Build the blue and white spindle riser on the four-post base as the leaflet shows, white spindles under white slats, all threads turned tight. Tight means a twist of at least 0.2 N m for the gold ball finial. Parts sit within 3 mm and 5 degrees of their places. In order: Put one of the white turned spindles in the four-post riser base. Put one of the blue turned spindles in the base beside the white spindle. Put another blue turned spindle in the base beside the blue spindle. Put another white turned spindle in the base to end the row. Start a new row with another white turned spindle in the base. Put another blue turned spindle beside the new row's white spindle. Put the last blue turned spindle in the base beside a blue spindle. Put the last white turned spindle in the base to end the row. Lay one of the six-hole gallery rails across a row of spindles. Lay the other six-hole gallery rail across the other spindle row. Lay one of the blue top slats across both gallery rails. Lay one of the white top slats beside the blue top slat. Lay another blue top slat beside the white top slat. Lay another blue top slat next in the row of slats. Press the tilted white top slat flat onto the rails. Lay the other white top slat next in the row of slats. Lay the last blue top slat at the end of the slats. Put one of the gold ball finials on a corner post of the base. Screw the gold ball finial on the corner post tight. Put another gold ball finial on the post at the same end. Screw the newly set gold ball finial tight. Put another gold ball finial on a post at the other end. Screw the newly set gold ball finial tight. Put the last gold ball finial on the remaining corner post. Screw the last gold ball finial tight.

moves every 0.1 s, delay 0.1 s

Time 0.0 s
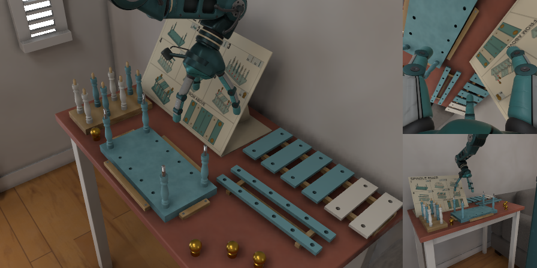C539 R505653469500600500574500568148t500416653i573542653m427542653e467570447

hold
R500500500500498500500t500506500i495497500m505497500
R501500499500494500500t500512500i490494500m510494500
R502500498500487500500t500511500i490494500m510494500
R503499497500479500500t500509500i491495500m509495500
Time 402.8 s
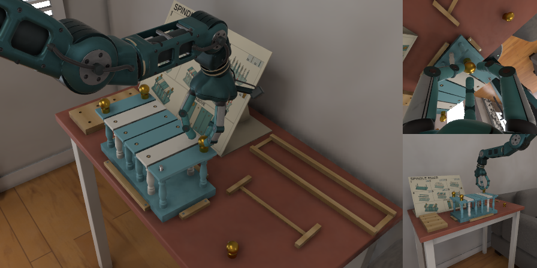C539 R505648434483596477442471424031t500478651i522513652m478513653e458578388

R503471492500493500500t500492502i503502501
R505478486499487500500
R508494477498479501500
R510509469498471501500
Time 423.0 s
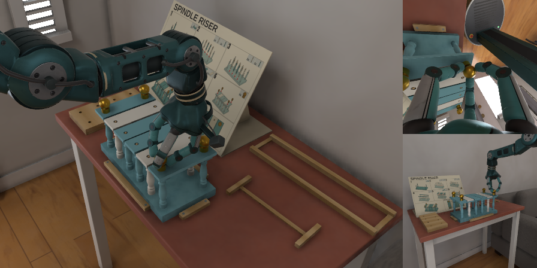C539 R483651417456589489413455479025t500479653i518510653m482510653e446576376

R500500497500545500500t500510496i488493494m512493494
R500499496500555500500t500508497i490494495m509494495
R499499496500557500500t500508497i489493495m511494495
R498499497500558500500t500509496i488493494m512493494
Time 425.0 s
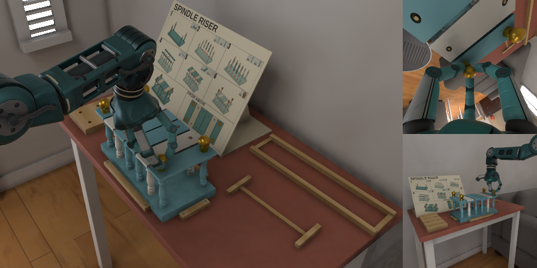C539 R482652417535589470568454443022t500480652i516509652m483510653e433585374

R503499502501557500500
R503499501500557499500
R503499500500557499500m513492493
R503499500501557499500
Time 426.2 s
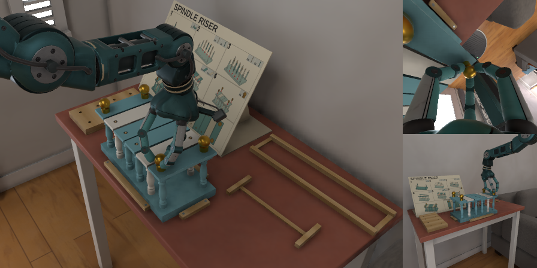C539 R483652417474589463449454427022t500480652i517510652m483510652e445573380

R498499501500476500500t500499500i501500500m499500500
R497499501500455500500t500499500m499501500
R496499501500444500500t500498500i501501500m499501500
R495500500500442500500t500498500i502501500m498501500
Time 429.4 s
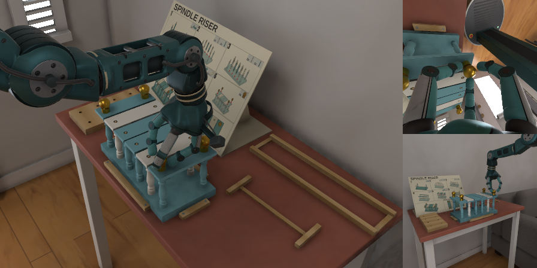C539 R483651417456589489414455478033t500475652i521512653m478513653e446575376

hold
hold
Rt500504500i495497500m505497500
R500500500500501500500
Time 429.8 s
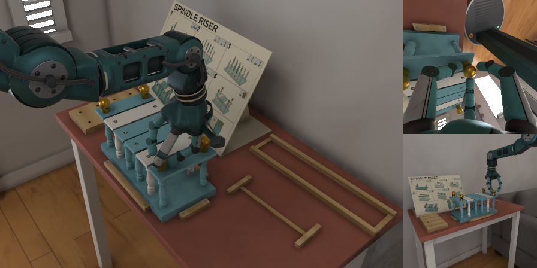C539 R483651417456589489414455478032t500476652i521512653m479512653e446575376

Rt500504501m505497500
R500500500t500504500i499499499m505497499
Rt500501500i497498499m503498499
R499500499500504500500t500504497i492495496m508496496
R499500498500523500500t500507496i488493494m511494494
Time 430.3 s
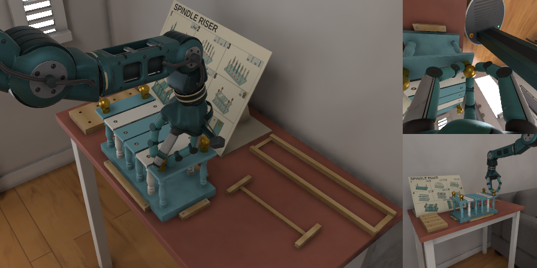C539 R483651417456589489413455479025t500479653i518511653m483510653e446575376

R500500497500544500500i489494495
R500500496500555500500
R499499496500558500500t500508497i489493495m511494495
R498499497499558500500t500509496i487493494m512493494
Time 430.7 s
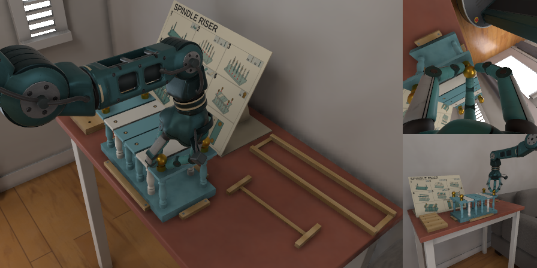C539 R483652416459589519418454536023t500479652i517510652m484510652e442584369

R497500497499557501500t500510496i486492493m514492493
R497500498500557501500
R496499498500557500500
R496499499500557500500
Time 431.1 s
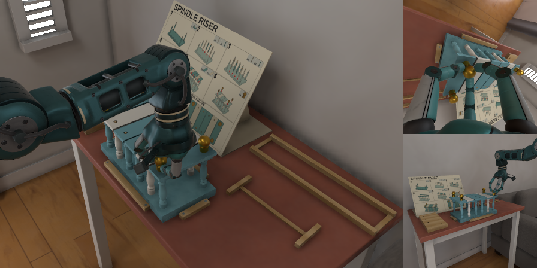C539 R483652416487589544474454585022t500480652i516510652m484509652e434591363

R496500500500557501500
R496499501500557501500
R496499502500557501500
R497500502500557500500
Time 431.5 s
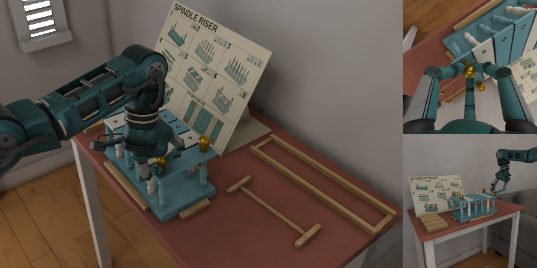C539 R482652416524589539547454576022t500480652i516509652m483510653e429594362

R497499503500558500500
R498499503500558500500
R499499503501558501500
R499499504501557500500
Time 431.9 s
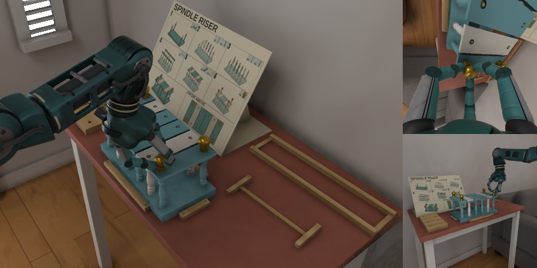C539 R482652417546589506588454514022t500480652i516509652m483510653e428592366

R500499504501557500500
R501499503501558500500
R502499503501558500500
R502499503501558500500
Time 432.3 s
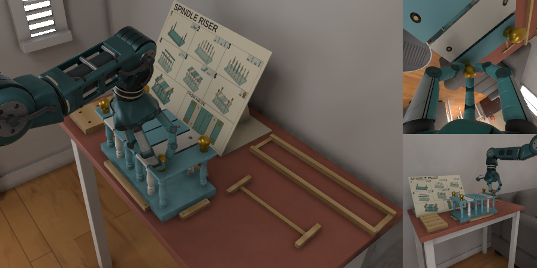C539 R482652417535589470568454443022t500480652i517510652m484509653e433585374

R503499502501557500500
R503499501500557499500
R503499501500558499500
R504499500501558499500
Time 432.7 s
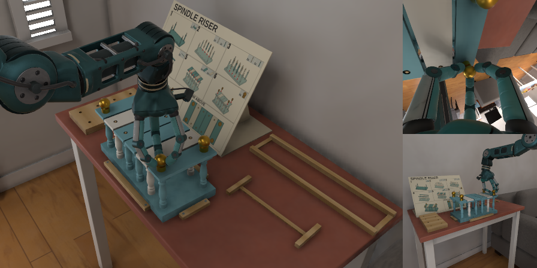C539 R483652417500589454502454411022t500480652i517510652m484509652e441576380

R503499499501554499500
R502499500500534499500
hold
hold
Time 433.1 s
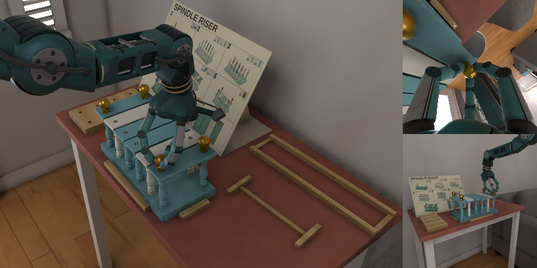C539 R483652417473589463449454427022t500480652i517510652m484509652e445573380

hold
Rt500505498i493496497m507496497
R500499501500496499500t500499500i499500500m501500500
R499499501500476499500i501500500m499500500
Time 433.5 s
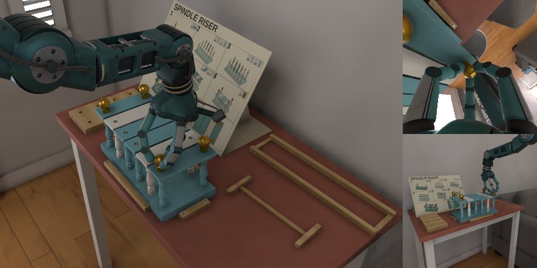C539 R483652417474589463450454427023t500480652i517510653m484509653e445573380

R497500501500455500500t500498500i501500500m499501500
R497500500500444500500i501501499m498501499
R497500500500442500500t500497500i501501499m497502500
R497500499500442500500t500499500i502501499
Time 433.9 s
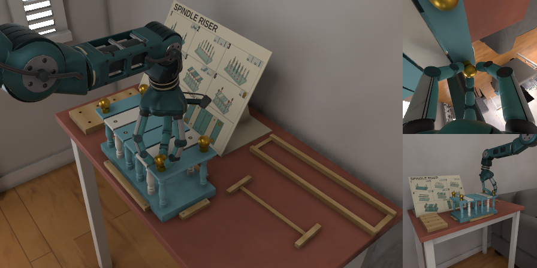C539 R482652417503589455505455411028t500477652i520512653m482510652e438580378

R498500497500443500500m498501500
R498500497500443500500m497501500
R498500497499443500500t500499500
R499500497499443500500
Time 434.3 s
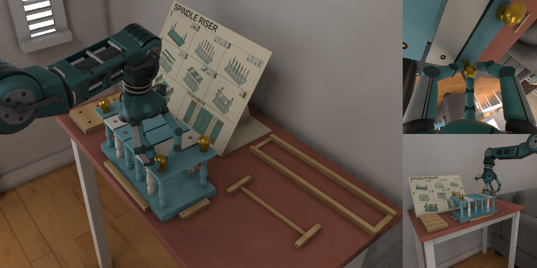C539 R482652417536589473570454445032t500476652i521512652m479512653e431588371

R500501496499443501500
R500501496500443501500
R501500497500443500500
R502500497500442500500
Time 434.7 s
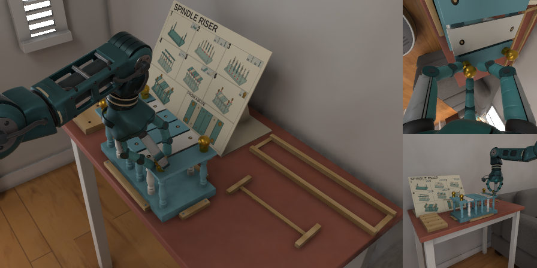C539 R482652416545589509587454517033t500475652i522512652m478513653e428593364

R502500498499442500500
R502500498499443500500
R503500499500443500500t500499500
R503500499500442500500
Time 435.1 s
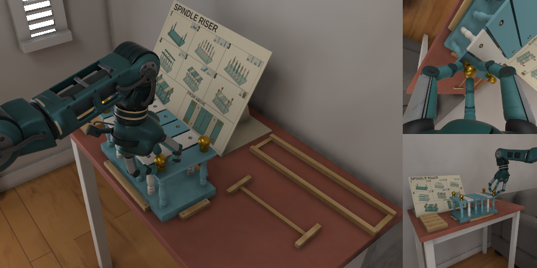C539 R483652416523589540545454577033t500475652i522512652m478513653e430593361

R503500499500442500500
R503500501500443500500
R503500502500443499500
R502500502500442499500
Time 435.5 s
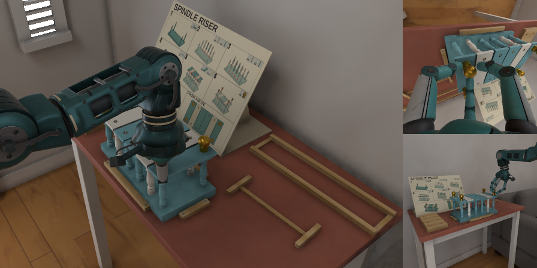C539 R483652416484589543471454584034t500474652i522512652m478513653e437589364

R502499502500442500500
R502499502500443500500
R501500503500443499500
R500500503500443499500
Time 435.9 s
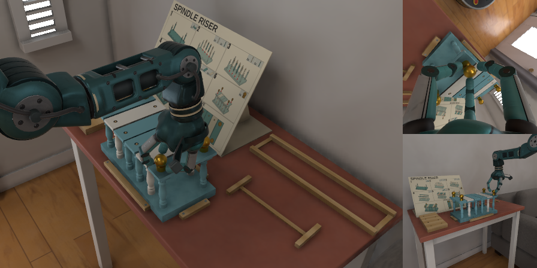C539 R483652416457589517418454533034t500474652i522512652m478513653e444580372

R499499503500447499500
R500499502500467499500
R500500500500488499500
R500500499501498500500
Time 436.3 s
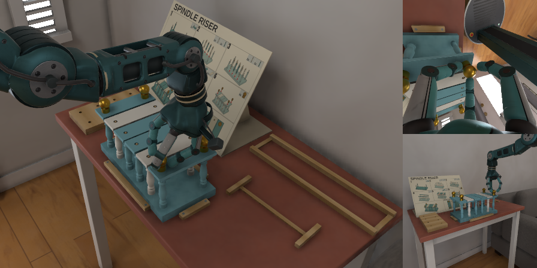C539 R483652417456589489413455479034t500474652i522512652m478513653e446575376

hold
hold
Rt500502500i498499500m503498500
Rt500504500i496498500m505497500
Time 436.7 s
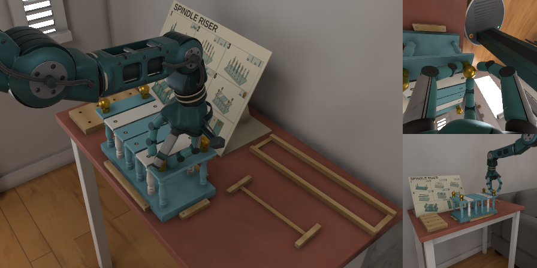C539 R483652417456589489414455478034t500474652i522512652m478513653e446576376

Rt500504500
R500499500500501500500t500504500i496498500m505497499
Rt500504500i496498500m505497499
R500500500500504500500t500501500i498499499m503498499
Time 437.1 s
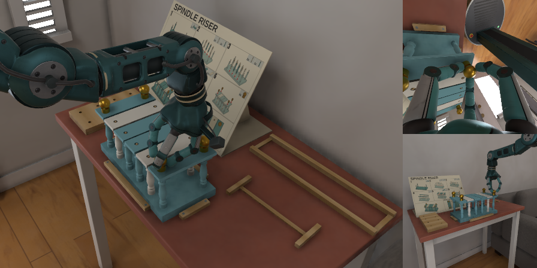C539 R483652417456589489413455479026t500478652i518511653m482510653e446576376

R500500498500523500500t500505497i493496496m508495496
R500500497500545500500t500509495i488493493m513493493
R499500496500555500500t500509496i489493494
R499499496500557500500t500507497i491495495m510494495
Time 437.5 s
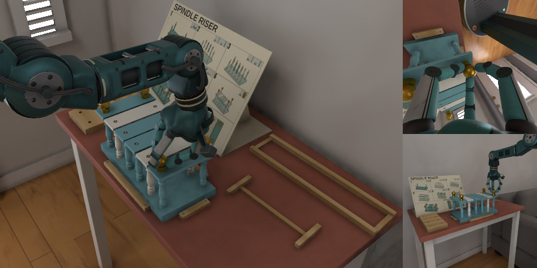C539 R483652417456589510413454518023t500480652i517510652m484509652e443581371

R498499496499557500500t500508497i490494495m511494494
R497499497499558501500i489494495m512493494
R497499498500557501500t500510496i488493494m513492493
R496499498500557500500
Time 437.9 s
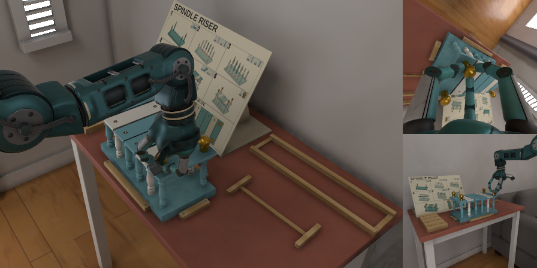C539 R483652416478589540457455578023t500479652i517510652m484509652e436589364

R496499499500557500500
R496499500500557501500
R496499501500557501500
R496499502500557500500
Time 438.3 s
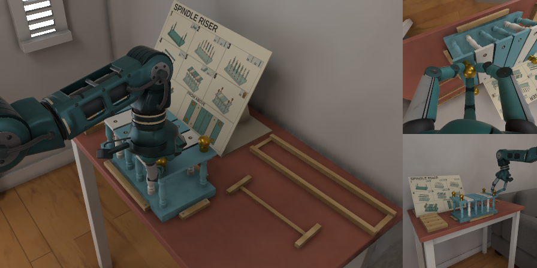C539 R483652416511589544521454587023t500480652i517510652m484509652e431593361

R497499502500558500500
R498499503501558501500
R498499503501557500500
R499499504500557500500
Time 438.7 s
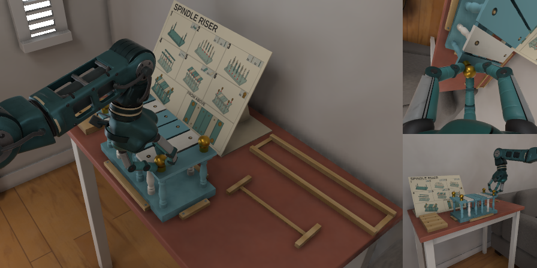C539 R482652416543589516583454532022t500480652i517510652m484509652e428593365

R500499504500558500500
R501499504501558500500
R501499504501557500500
R502499503501557500500
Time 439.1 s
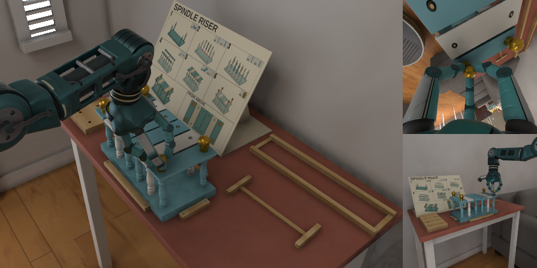C539 R482652417540589478579454458022t500480652i517510652m484509652e432587372

R503499503501557500500
R503499502501557499500
R504499501500557499500
R504499501500558499500
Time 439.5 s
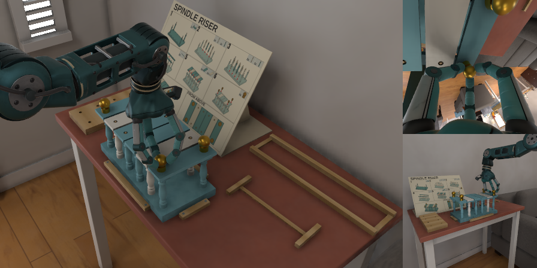C539 R483652417510589455520454413022t500480652i517510652m484509652e439578379

R504499500500558499500
R504499499501553499500
R502499500501533499500
Rt500508497i490494496m511494495
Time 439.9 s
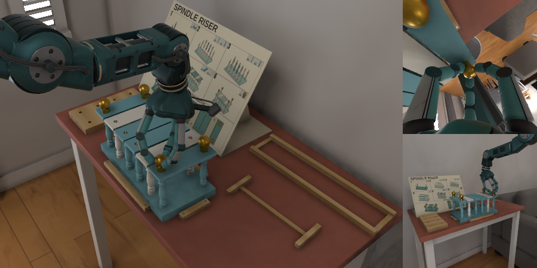C539 R483652417475589462452454425022t500480652i517510652m484509652e445573380

R500499500500502500500t500506498i492495497m509495496
Ri492495496
Ri492495496
Rt500505498i494496497m507496497
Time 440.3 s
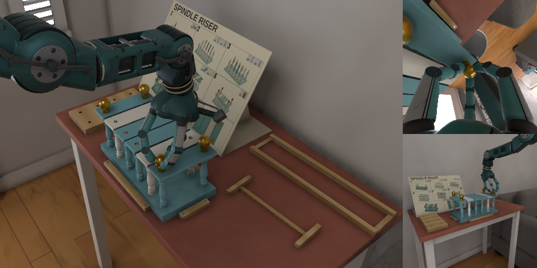C539 R483652417474589463449455427023t500480652i517510652m483510652e445573380

Rt500502499i498499499m502499499
R499499500500495500500t500499500i501500500m499500500
R498500501500476500500t500499500i501501500m499501500
R496500501500455500500t500498500i501501500m499501500
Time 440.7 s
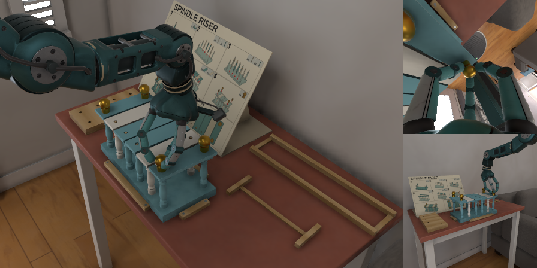C539 R483652417480589459460455420026t500478652i519511652m482510653e444573380

R495500500500445500500t500497500i502501500m498501500
R496500499500443500500i502501500
R496500499500443500500t500499500
R497500498500443500500
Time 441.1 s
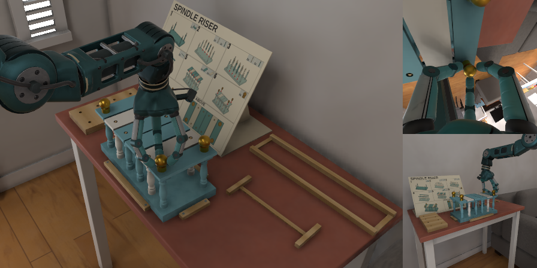C539 R482652417517589458532455417031t500475652i521512652m480511653e436582377

R498500498500442500500m498501500
R498501497499443500500
R499501497499443500500t500499500i501500500
R500500496499443501500
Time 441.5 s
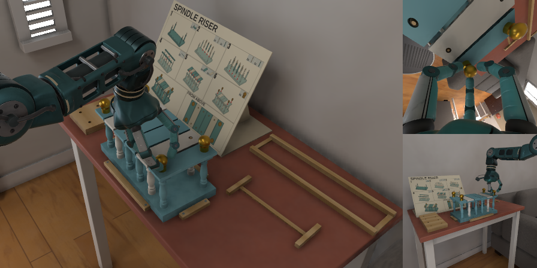C539 R482652417544589485584454470032t500475652i521512652m479512653e430590369

R500500496499443501500
R501500497500443500500
R502500497500443500500
R502500498500442500500
